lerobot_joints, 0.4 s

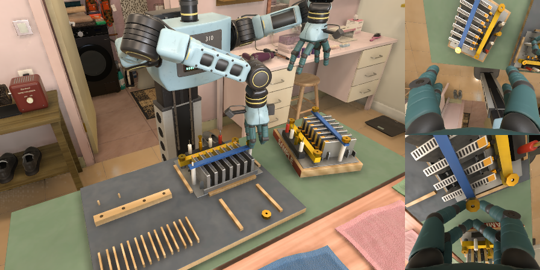R joints 116 15 -121 95 -65 62 98, 460 -10 113, 4 7 -100, -87 49 0, 18, tips 18 -16 131, 19 18 131, -19 6 127, -19 -5 127. L joints 116 60 -88 110 -68 108 -36, 407 247 291, 0 0 -100, 0 -100 0, 112, tips 19 66 131, 19 -66 131, -19 -66 131, -19 66 131. Torso joints 727. Base. Camera 964 -510 607, -71 43 -56, 53 85 -3
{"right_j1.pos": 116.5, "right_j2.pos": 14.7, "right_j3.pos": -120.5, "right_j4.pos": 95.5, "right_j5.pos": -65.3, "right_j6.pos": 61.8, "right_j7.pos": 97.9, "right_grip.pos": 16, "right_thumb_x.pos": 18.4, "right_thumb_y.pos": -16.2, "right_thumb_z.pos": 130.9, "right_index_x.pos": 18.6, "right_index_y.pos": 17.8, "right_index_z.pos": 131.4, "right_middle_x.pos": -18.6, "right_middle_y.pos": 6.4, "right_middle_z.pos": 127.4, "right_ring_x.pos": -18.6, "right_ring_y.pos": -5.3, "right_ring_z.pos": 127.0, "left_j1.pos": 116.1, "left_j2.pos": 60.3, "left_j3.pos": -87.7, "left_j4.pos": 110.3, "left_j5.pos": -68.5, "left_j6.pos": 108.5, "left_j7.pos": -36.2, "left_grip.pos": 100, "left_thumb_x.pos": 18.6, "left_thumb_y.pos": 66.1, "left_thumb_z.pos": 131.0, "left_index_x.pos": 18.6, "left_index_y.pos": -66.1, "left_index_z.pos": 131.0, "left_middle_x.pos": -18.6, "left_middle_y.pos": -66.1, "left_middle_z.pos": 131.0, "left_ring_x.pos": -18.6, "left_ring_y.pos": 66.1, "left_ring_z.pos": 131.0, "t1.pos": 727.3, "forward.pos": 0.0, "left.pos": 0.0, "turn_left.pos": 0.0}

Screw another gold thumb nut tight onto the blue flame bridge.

{"right_j1.pos": 124.0, "right_j2.pos": 9.7, "right_j3.pos": -129.1, "right_j4.pos": 95.7, "right_j5.pos": -59.5, "right_j6.pos": 57.3, "right_j7.pos": 149.7, "right_grip.pos": 3, "right_thumb_x.pos": 18.4, "right_thumb_y.pos": -6.4, "right_thumb_z.pos": 127.0, "right_index_x.pos": 18.6, "right_index_y.pos": 1.6, "right_index_z.pos": 125.4, "right_middle_x.pos": -18.6, "right_middle_y.pos": 0.4, "right_middle_z.pos": 124.4, "right_ring_x.pos": -18.6, "right_ring_y.pos": 1.7, "right_ring_z.pos": 124.0, "left_j1.pos": 116.1, "left_j2.pos": 60.3, "left_j3.pos": -87.7, "left_j4.pos": 110.4, "left_j5.pos": -68.5, "left_j6.pos": 108.4, "left_j7.pos": -36.2, "left_grip.pos": 100, "left_thumb_x.pos": 18.6, "left_thumb_y.pos": 66.1, "left_thumb_z.pos": 131.0, "left_index_x.pos": 18.6, "left_index_y.pos": -66.1, "left_index_z.pos": 131.0, "left_middle_x.pos": -18.6, "left_middle_y.pos": -66.1, "left_middle_z.pos": 131.0, "left_ring_x.pos": -18.6, "left_ring_y.pos": 66.1, "left_ring_z.pos": 131.0, "t1.pos": 727.5, "forward.pos": 0.0, "left.pos": 0.0, "turn_left.pos": 0.0}
